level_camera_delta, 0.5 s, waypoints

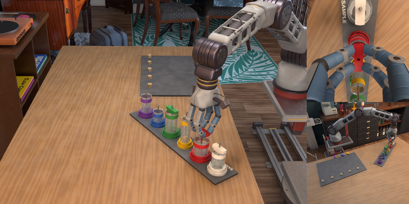R 161 657 1025, -1 100 0, -80 -1 -60, 10, tips 18 -11 147, 18 15 147, -18 14 146, -18 -13 147. Base. Camera 772, 1 48 88, 100 -1 0

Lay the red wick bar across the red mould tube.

R500513500500501500490t500513494i500481491m500484493r500517493 B500500500
